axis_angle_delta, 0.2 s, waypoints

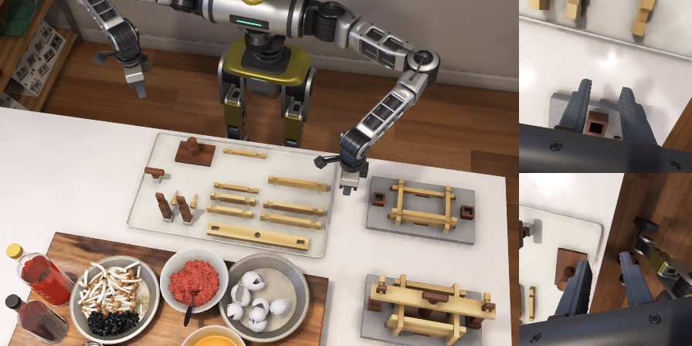R 350 -260 223, 0 0 -100, -84 -54 0, 32. L 433 380 101, 0 1 -100, -99 -11 -1, 31. Base. Camera 1197 418 1432, -48 -19 -86, -30 95 -4

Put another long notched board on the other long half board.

right position: 0.0 0.0 0.0
left position: -0.5 -5.4 -0.4; rotation: -0.93 0.32 -0.17 0.3
base: 0.0 0.0 0.0
